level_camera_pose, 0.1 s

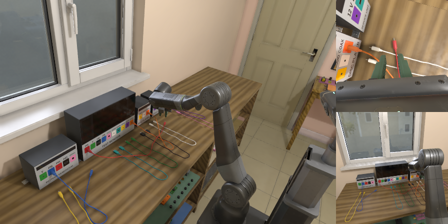R 56 753 1211, 9 91 41, 97 0 -23, 24. Base. Camera 851, 6 52 85, 99 -11 0
R514688553509591541597500477024 B500500500

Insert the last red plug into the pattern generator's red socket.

R515688554510591541597500476024
